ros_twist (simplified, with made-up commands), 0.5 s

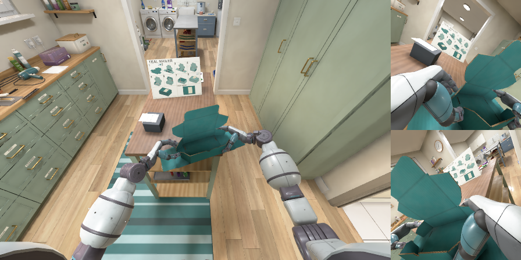R 636 -131 891, -27 88 -39, 96 29 -1, 119, tips 13 -20 145, 30 140 146, 6 143 144. L 563 105 895, 26 -87 -43, -96 -28 -1, 47, tips 23 -28 151, 30 -94 155, 6 -97 152. Base. Head 0 47. Camera 109 0 1546, 68 0 -73, 0 -100 0

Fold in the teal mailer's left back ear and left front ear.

right_twist: {linear: {x: 0.000, y: 0.000, z: 0.000}, angular: {x: 0.00, y: 0.00, z: 0.00}}
right_gripper: {position: 0.119}
right_thumb: {thumb_x: 0.000, thumb_y: 0.000, thumb_z: 0.000}
right_index: {index_x: 0.000, index_y: 0.002, index_z: 0.000}
right_middle: {middle_x: -0.001, middle_y: 0.002, middle_z: 0.001}
left_twist: {linear: {x: 0.002, y: -0.007, z: 0.000}, angular: {x: 0.00, y: 0.00, z: 0.00}}
left_gripper: {position: 0.028}
left_thumb: {thumb_x: -0.001, thumb_y: -0.015, thumb_z: -0.002}
left_index: {index_x: 0.000, index_y: 0.012, index_z: 0.001}
left_middle: {middle_x: 0.000, middle_y: 0.013, middle_z: -0.001}
cmd_vel: {linear: {x: 0.000, y: 0.000}, angular: {z: 0.000}}
head: {pan: 0.00, tilt: 0.00}
